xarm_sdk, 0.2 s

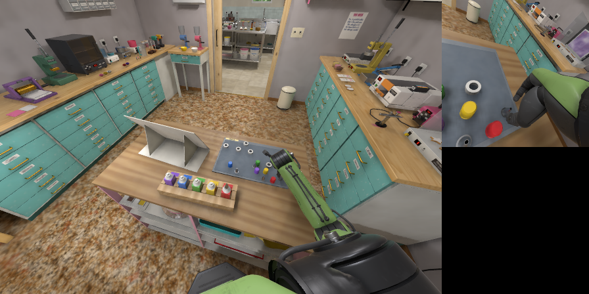R 446 -458 64, 0 0 -100, 24 -97 0, 16, tips 15 25 124, 15 69 125, 7 43 74, -10 40 66. Base. Head -17 46. Camera 127 -25 710, 66 -21 -72, -30 -95 0
arm.set_servo_cartesian([446.3, -458.2, 64.4, -179.9, -0.2, 13.9])
arm.set_gripper_position(145)
arm.move_thumb(14.8, 24.6, 124.3)
arm.move_index(14.9, 69.0, 125.5)
arm.move_middle(6.6, 43.1, 73.7)
arm.move_ring(-9.9, 40.1, 66.0)
base.move(0.0, 0.0, 0.0)
head.move(-17.3, 45.9)

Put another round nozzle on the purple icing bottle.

arm.set_servo_cartesian([446.1, -462.5, 63.3, -179.9, -0.2, 12.9])
arm.set_gripper_position(146)
arm.move_thumb(14.9, 24.6, 124.7)
arm.move_index(14.7, 69.4, 125.4)
arm.move_middle(6.5, 43.2, 73.9)
arm.move_ring(-9.9, 40.0, 66.1)
